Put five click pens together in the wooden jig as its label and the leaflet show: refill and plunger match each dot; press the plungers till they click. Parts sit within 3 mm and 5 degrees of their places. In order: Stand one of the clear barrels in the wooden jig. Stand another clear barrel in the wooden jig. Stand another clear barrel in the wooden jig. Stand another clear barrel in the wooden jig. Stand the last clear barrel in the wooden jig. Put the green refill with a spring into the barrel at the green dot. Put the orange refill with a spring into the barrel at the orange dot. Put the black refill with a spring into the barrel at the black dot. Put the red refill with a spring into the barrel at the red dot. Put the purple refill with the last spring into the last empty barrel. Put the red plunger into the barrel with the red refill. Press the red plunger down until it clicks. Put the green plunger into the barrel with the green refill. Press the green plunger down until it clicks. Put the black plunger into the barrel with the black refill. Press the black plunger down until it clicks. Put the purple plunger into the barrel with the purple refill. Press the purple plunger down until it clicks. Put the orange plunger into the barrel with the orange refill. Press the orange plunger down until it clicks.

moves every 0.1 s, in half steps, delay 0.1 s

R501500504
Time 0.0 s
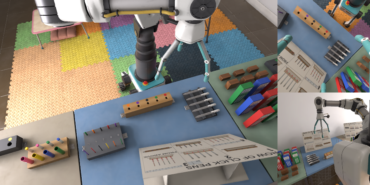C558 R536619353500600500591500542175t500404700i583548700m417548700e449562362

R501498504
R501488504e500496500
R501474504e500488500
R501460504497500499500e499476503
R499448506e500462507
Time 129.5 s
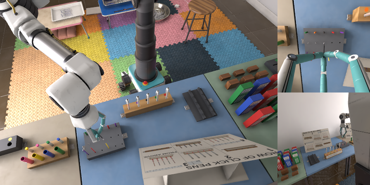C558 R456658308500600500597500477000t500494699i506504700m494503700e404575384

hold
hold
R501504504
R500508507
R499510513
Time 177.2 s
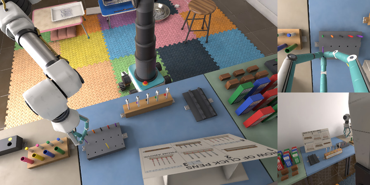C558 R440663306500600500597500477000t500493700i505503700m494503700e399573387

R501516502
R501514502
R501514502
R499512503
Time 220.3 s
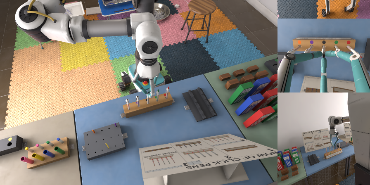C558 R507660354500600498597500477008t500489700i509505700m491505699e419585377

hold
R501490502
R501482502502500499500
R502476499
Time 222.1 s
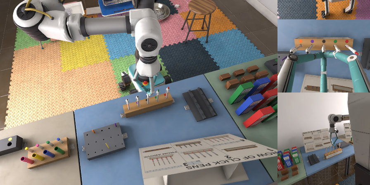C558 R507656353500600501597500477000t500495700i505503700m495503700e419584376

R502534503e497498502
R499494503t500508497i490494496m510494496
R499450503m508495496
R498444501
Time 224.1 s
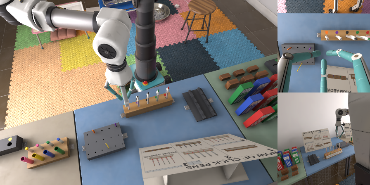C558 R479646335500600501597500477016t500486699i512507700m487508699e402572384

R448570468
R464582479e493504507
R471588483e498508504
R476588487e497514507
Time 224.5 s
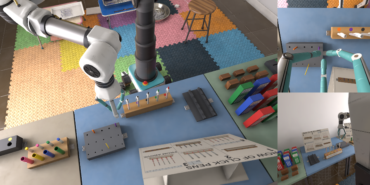C558 R472659330500600501597500477016t500486699i512507700m487508699e401573386

R479584488e501518504
R484566491
R492540496
hold
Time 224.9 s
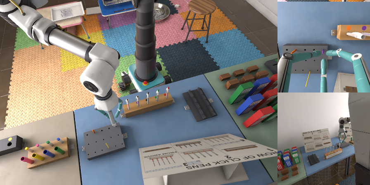C558 R468670328500600501597500477016t500486699i512507700m487508699e402577386

hold
hold
R502516499
R502530496
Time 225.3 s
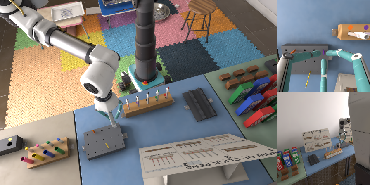C558 R469671327500600500597500477016t500486699i512507700m487508699e402577386

R502538496
R502536496
R502532499
R501528502
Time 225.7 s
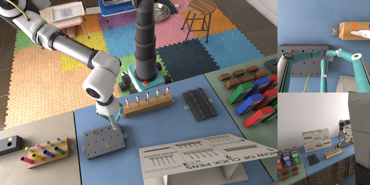C558 R469677326500600500597500477016t500486699i512507700m487508699e403579386

R499520503
hold
hold
Rt500502500i497499500m502499500
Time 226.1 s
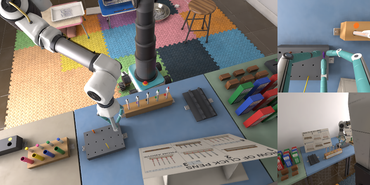C558 R469680326500600500597500477016t500486699i512507700m488508699e404581386

Rt500504500i496497500m504497500
Rt500504500i496497500
Rt500504500i496497500m504497500
Rt500504500i495498500m504498500
Rt500504500i495498500m504498500
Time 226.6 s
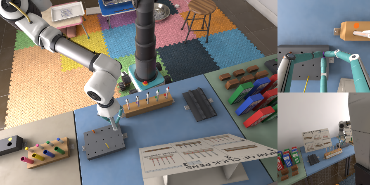C558 R469680326500600500597500477006t500490699i507504700m492505699e404581386

Rt500501500i498499499m502499499
Rt500502499i496498498m504498498
hold
hold
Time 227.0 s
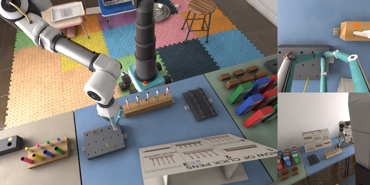C558 R469680326500600500597500477002t500492699i506503700m493504699e404581386

R501480502
R501456502
R501424502
R502402503
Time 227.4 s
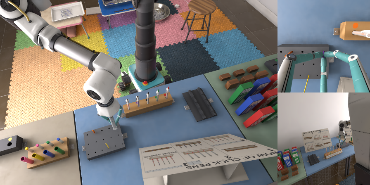C558 R469676326500600500597500477002t500492699i506503700m493504699e403579386

R510386508
R517380515
R540392533
R561408550
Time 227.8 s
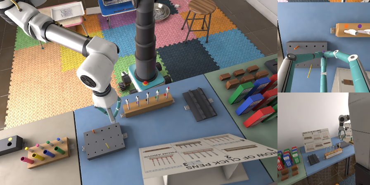C558 R470657327500600500597500477002t500492699i506503700m493504699e400573386

R580434566e516484481
R589454572
R587474569
R579490565
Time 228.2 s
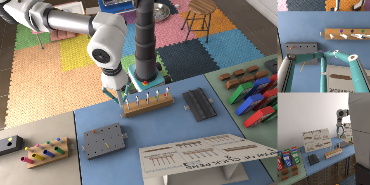C558 R483645338500600500597500477002t500492699i506503700m493504699e404572383

R570500556
R560508548
R541508535
R521506520
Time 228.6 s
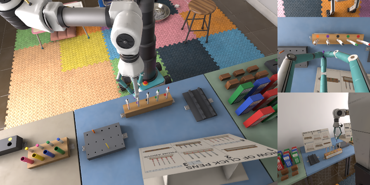C558 R494645347500600500597500477002t500492699i506503700m493504699e410575379

hold
hold
hold
R499508506
R498512511
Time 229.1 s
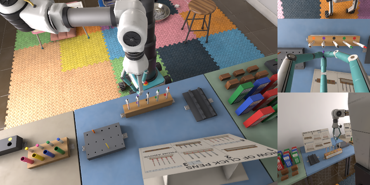C558 R496646348500600500597500477002t500492699i506503700m493504699e410576379

R496518515
R497518517
R498520511
R500522507
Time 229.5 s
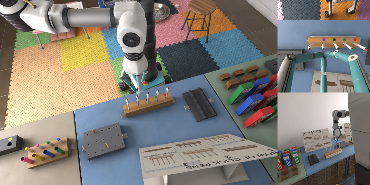C558 R495648350500600500597500477002t500492699i506503700m493504699e409576380

R501524504
R502524503
R501518502
hold
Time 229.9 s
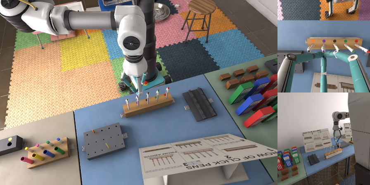C558 R495652350500600500597500477002t500492699i506503700m493504699e409578381

hold
hold
R502510503
R502518503
R502526503501500502500
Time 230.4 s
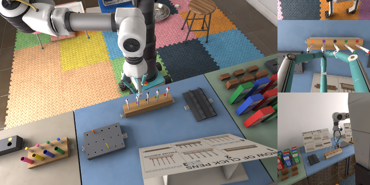C558 R495653350500600500597500477002t500492699i506503700m493504699e409579381

R501528502
R501530502503500501500
R501528502i498498499m502498499
R501520502t500501500i499499500m501499500
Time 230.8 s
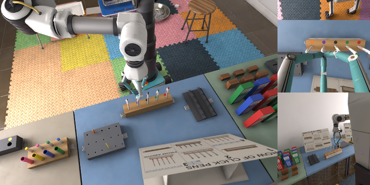C558 R495658350499600501597501477002t500492699i506503700m493504699e410580381

Rt500499500i500501500m499500500
Rt500498500i501501500m499501500
Rt500498500i502501500m498501500
R501502502t500498500i502501500
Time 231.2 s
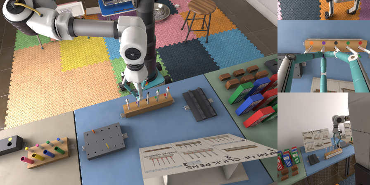C558 R495660350499600502597501477005t500491699i507504700m492504700e410581381

Rt500499500i503502500
hold
hold
hold
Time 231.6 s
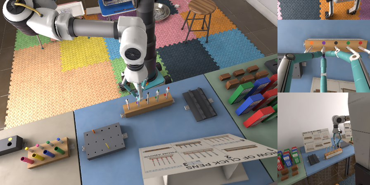C558 R495660350499600502597501477010t500489700i510506700m490505700e410581381

Ri499500500
R502496503
R502486503
R501478502497500499500
R500476500
R500480500497500499500t500505500i495497500m505497500
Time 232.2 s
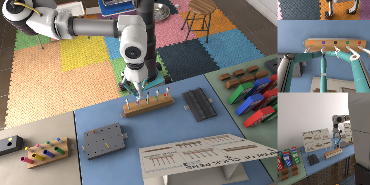C558 R496658350500600501597501477009t500489700i509506700m490505700e410580381

R501488502
Rt500505500i495496500m505497500
Rt500502500i497498499m503499499
R499508503t500506497i491495496m509495496
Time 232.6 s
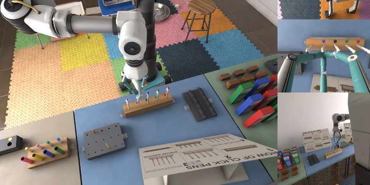C558 R496655350500600500597500477000t500493700i505503701m494503700e410579381

R499518503t500506498i492496497m508496497
R499532503i493496497
R501540502
R501516502
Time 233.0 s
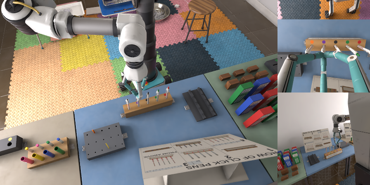C558 R495659350500600500597500477000t500494700i505503700m495503700e410581381

R502468503e491474497
R501444504t500507497i490494496m510495496
R499450503t500507497m510495496
Rt500508497i488493495m511494495
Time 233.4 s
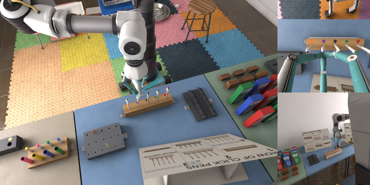C558 R495653350500600500597500477000t500495699i505503700m495502700e409578380

Rt500509497i487492495m513493495
Rt500510496i486492494m514492494
R502500503t500511496i485491493m515491493
R502496503
R501474502i485491493
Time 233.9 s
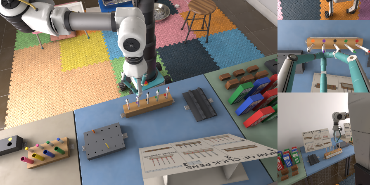C558 R495652350500600500597500477000t500495699i504503700m495502700e409577380

R493454497t500507497i489493495m511494495
R469450483t500504498i494496496m507497496
R438462467t500496500i502501499m498502499
R407482450t500491500i508505500m493505500
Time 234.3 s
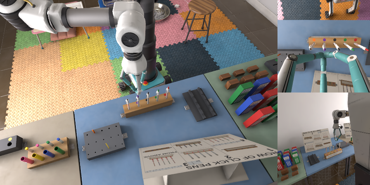C558 R493645348500600500597500477000t500494699i505503699m495503699e406574382

R393494440m493505500
R385502436m495503500
R385504436
R382504435
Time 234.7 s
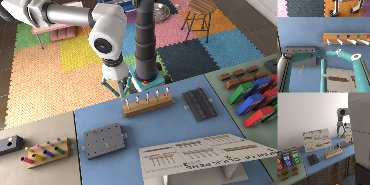C558 R475644338500600501597500477016t500486699i512507700m488507699e397569388

R386508437
R398524444
R417542453
R437562465
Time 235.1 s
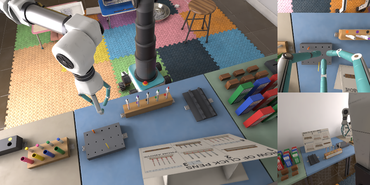C558 R457646328500600501597500477016t500486699i512508700m488507699e392566393

R453576474e496502505
R463586482
R468586486
R471584486
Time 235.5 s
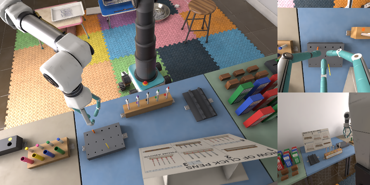C558 R448659323500600501597500477016t500486699i512508700m488507699e393568393

R475576488
R483552493
hold
hold
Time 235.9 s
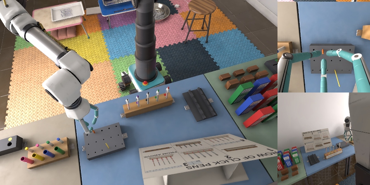C558 R444670320500600501597500477016t500486699i512508700m488507699e394571392

hold
hold
R503516498
R504530495
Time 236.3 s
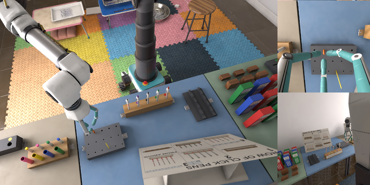C558 R444671320500600500597500477016t500486699i512508700m488507699e394571392

R505538497
R503536498
R503532501
R501528502
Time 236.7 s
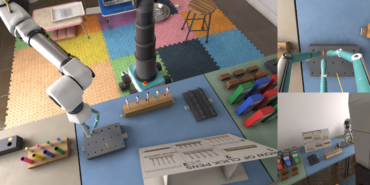C558 R444677319500600501597500477016t500486699i512508700m488507699e396574391

R501520502
hold
hold
Rt500502501i497498500m501499501
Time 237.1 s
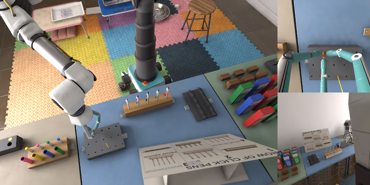C558 R444680319500600500597500477016t500486699i512508700m488507699e397575391

Rt500504501i495497500m503498501
Rt500505500m504497500
Rt500506500i495497500m505497500
Rt500506500i495497500m505497500
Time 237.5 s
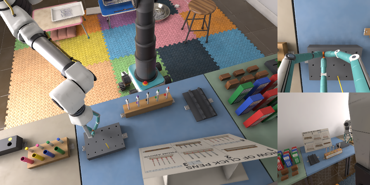C558 R444680319500600500597500477005t500491700i507504700m492505700e397575391

Rt500505500i495497500m505497500
Rt500503499i496497498m505497498
Rt500503498m505497497
hold
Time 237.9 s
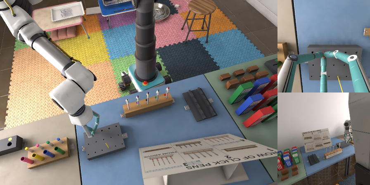C558 R444680319500600500597500477002t500493700i506503700m493504700e397575391

Ri496498498m504498498
hold
hold
R501480502
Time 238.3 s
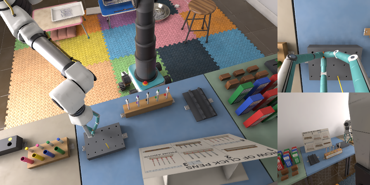C558 R444680319500600500597500477002t500493700i506503700m493504700e397575391

R501456502
R501422502
R502400503
R508384509
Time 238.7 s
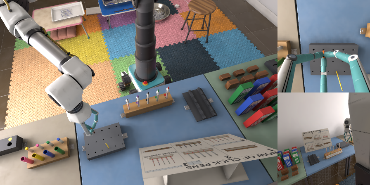C558 R444669319500600500597500477002t500493700i506503700m493504700e394571392

R521380517
R546396531
R572416548
R594444562
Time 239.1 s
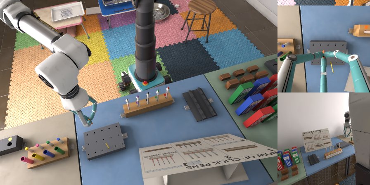C558 R451651323500600500597500477002t500493700i506503700m493504700e392566393

R605462568e513494484
R609474570
R608480569i496499498m504497498
R598488564
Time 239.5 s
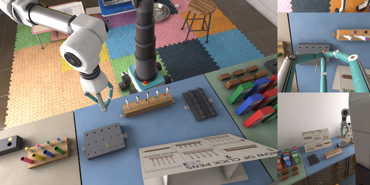C558 R468645334500600500597500477002t500493699i506504700m493504700e396567390

R586496557
R576504550
R567510544
R546510531
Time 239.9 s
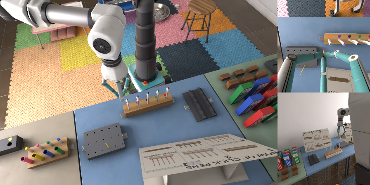C558 R480645342500600500597500477002t500493699i505504699m493504700e400570386

hold
hold
hold
hold
R499506506
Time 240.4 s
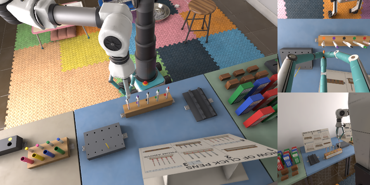C558 R485646345500600500597500477002t500493699i505504699m493504700e402572384

R497512509
R495516513
R497518514
R498520511
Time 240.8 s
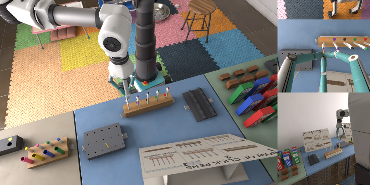C558 R484648346500600500597500477002t500493699i505504699m493504700e401572385

R500522507
R499524503
R501524502
Rt500502499i497498499m505498498
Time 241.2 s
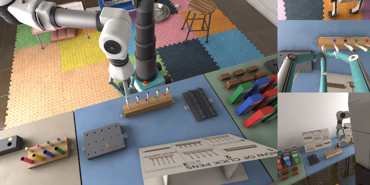C558 R484651346500600500597500477002t500493699i505504699m493504700e401573386

R502510503
hold
hold
hold
R502510503498500501500
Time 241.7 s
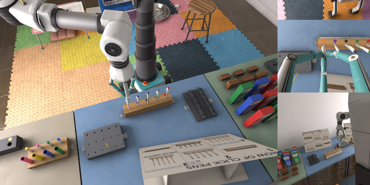C558 R484653347500600500597500477002t500493699i506504699m493504699e401574386

R502520503
R502528503
R502528503498500501500
R502528503
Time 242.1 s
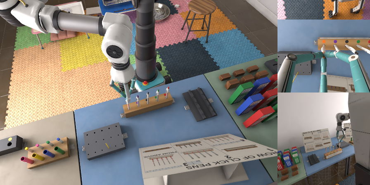C558 R484656347499600500597501477002t500493699i506504699m493504699e402575385

R502526503497500502500i497499499m503498499
R501520504t500501500i499500500m501499500
Rt500499500i501500500m499500500
Rt500498500i501501500m499501500
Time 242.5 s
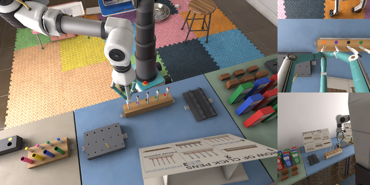C558 R484660347498600499597501477004t500492700i506504700m492505700e403577385

Rt500498500i502501500m499501500
R501502502t500498500m499501500
Ri502501500
Rt500499500
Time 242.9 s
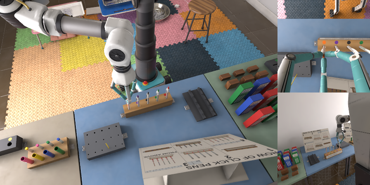C558 R484660347498600499597501477009t500490699i509506700m491506700e403577385

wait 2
R501490502502500499500
R501482502
R500474500
R500478500501500497500
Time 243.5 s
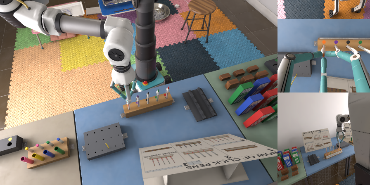C558 R484658347499600499597501477009t500489699i509506700m491506700e402576385

R500484500
hold
hold
Rt500503500i497498500m503498500
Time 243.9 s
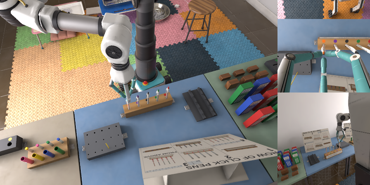C558 R484655346500600500597500477009t500489699i509506700m491506700e402575386

Rt500505500i496497500m505497500
Rt500505500i496497500m505497500
Rt500505500i495497500m504497500
Rt500504499i494497498m506496498
Rt500506498i493496497m508495497
